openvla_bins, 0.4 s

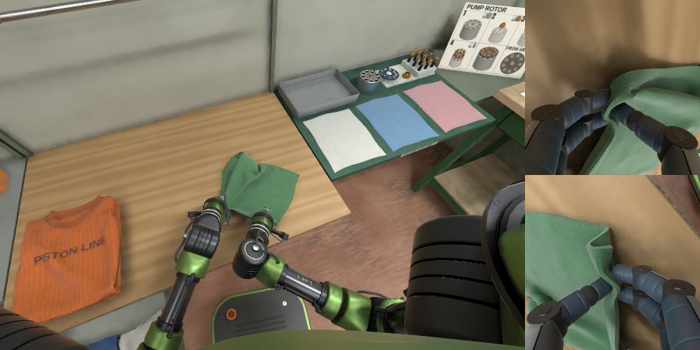R 2 160 797, 5 10 99, -32 94 -8, 0, tips 0 -7 142, 12 8 144, -12 8 145. L -131 125 819, 11 12 99, -3 -99 12, 0, tips 0 7 142, 12 -8 145, -12 -7 145. Base. Head -10 58. Camera 1599, 0 -53 -85

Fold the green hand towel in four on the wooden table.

107 139 125 123 123 125 1 128 128 128 128 128 128 128 128 128 106 139 124 122 123 117 0 128 128 128 128 128 128 128 128 128 128 128 128 128 128
